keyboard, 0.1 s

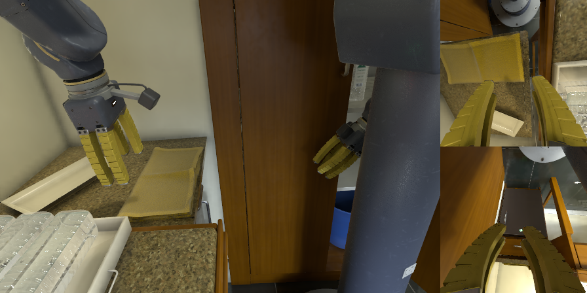R 266 429 655, -64 76 6, -10 0 -100, 31. L -207 234 423, 4 99 14, -3 14 -99, 70. Camera 639, -4 45 89, 100 9 0

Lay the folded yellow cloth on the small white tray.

R> x1 L> d1 f2 x20
